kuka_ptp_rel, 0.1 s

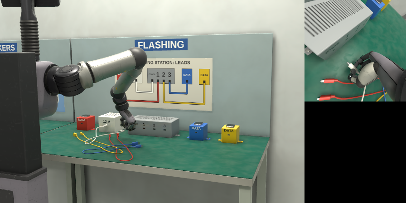R joints 116 43 40 107 82 59 -22, 497 -176 45, 22 43 -88, 2 -90 -44, 0, tips 15 29 90, 16 47 91, 6 37 53, -8 32 49. Torso joints 757. Base. Camera -1085 -951 452, 92 37 -15, 37 -93 -2

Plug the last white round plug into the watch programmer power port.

PTP_REL {A1 -0.55, A2 -0.04, A3 0.22, A4 -0.94, A5 0.52, A6 -0.62, A7 -0.64}
